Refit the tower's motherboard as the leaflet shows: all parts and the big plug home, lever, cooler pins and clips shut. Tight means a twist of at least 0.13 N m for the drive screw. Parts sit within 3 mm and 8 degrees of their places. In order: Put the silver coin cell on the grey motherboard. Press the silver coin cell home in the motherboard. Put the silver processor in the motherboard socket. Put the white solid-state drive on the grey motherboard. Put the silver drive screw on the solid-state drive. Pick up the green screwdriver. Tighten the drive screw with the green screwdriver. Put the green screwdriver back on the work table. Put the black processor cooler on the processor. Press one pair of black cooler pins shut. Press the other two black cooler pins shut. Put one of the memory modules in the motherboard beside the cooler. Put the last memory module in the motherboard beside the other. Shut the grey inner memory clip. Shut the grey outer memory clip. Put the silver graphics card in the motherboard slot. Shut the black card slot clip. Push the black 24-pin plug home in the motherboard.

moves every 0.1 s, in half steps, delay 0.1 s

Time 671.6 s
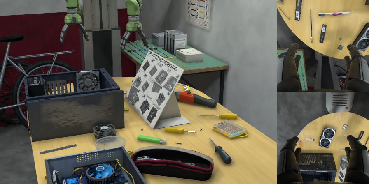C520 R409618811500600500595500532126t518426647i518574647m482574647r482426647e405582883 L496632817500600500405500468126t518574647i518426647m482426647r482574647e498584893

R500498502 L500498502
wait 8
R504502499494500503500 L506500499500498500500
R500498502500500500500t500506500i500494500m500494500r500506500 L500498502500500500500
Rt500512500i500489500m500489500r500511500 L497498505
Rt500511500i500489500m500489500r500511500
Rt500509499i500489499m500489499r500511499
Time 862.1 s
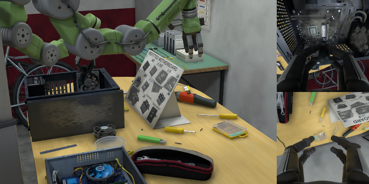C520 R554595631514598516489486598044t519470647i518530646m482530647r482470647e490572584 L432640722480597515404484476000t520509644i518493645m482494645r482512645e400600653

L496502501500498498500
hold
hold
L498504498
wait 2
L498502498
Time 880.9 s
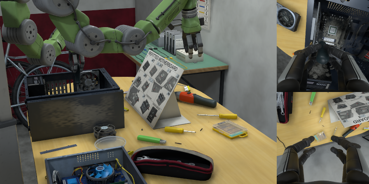C520 R554595632514598516489486598044t519470647i518530646m482530647r482470647e490572584 L423639728500600499544500410005t518509647i518488647m482489647r482513648e395602661

Lt500498499i500505499m500505498r500493498
Lt500494496i500513495m500511494r500485494
Lt500489493i500520491m500518490r500479491
Lt500488493i500521490m500519490r500479490
L500498498502528500500t500493497i500514494m500512494r500485494
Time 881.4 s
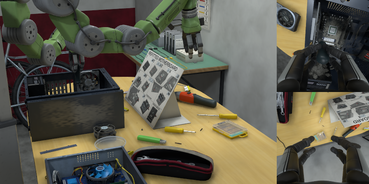C520 R554595632514598515489486598044t519470647i518530646m482530647r482470647e490572584 L423639728500600499544499410000t519505645i518489646m482493646r482511646e395602661

L500500498502574500500m500511495
L499500496500604500500i500514494m500512494r500485493
L497500496500616500500t499492496i500516493m500513493r500482492
L498502498500618500500t499494497i500514494m500510495r500485493
L500502498500618500500
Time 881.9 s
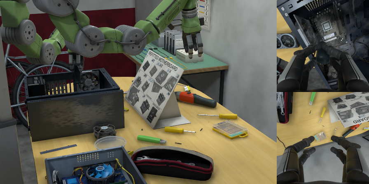C520 R554595632514598516489486598044t519470647i518530646m482530647r482470647e490572584 L423640728500600500477500403000t520504645i518489646m482495645r482511646e394601660

L500500498500616500500t499493496i500516493m500511494r500483492
L498500498500618500500t499492496i500518492m500513493r500481491
L498498498500618500500t499495497i500515493m500509495r500484493
L500498498500618500500t499497499i500513495m500507497r500486495
L500498498500618500500
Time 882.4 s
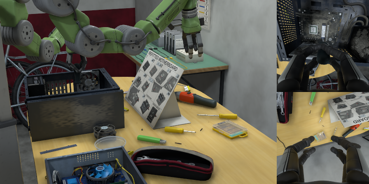C520 R554596632514598515489486598044t519470647i518530646m482530647r482470647e490572584 L423640728500600500403500478000t520501644i518490646m482498644r482510646e394597659

L499498496500616500500r500486494
L499500496500616500500t499496498i500514494m500508496r500485494
L500500498500618500500
L500500498500618500500
L498498498500618500500
